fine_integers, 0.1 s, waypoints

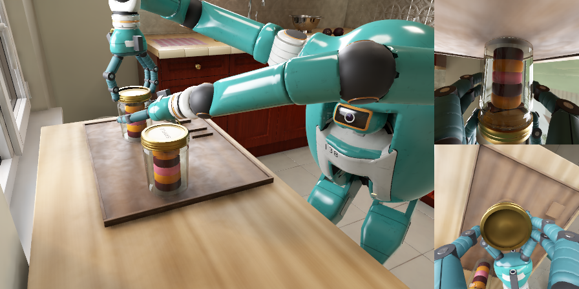R 469 -431 134, 0 0 -100, -100 -9 0, 82, tips 0 -51 145, 12 48 147, -12 48 146. L 468 -426 74, 17 -93 -34, 98 18 0, 75, tips 0 47 145, 12 -45 146, -12 -46 147. Base. Camera 857 243 363, -64 -63 -45, -71 71 2
46903,-43107,13436,-23138,21237,-10,8170,0,-5102,14515,1152,4764,14650,-1152,4793,14637,46842,-42591,7391,13050,15587,-9145,7541,0,4734,14541,1151,-4468,14641,-1152,-4565,14657,0,0,0

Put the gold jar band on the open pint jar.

46904,-43088,13162,-16368,26789,-46,6684,0,-4683,14534,1151,4407,14655,-1152,4348,14642,46845,-42575,7407,13047,15577,-9146,6089,0,1878,14127,1151,-2111,14339,-1152,-2270,14359,-37,-18,3
